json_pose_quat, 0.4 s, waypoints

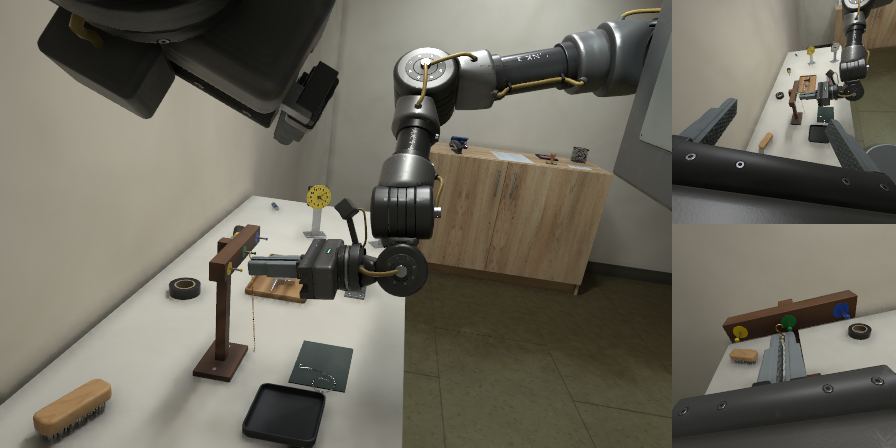R 623 17 986, 99 7 -15, 7 -100 1, 5. L 534 372 1272, 35 -87 -34, -88 -20 -42, 110. Camera 397 624 1285, 18 -93 -33, -97 -22 10
{"right": {"position": [0.623, 0.017, 0.986], "rotation": [0.020, -0.758, -0.029, -0.651], "gripper": 0.005}, "left": {"position": [0.534, 0.372, 1.272], "rotation": [0.202, 0.554, -0.601, 0.540], "gripper": 0.110}}

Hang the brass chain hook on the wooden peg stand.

{"right": {"position": [0.625, 0.016, 0.986], "gripper": 0.006}}
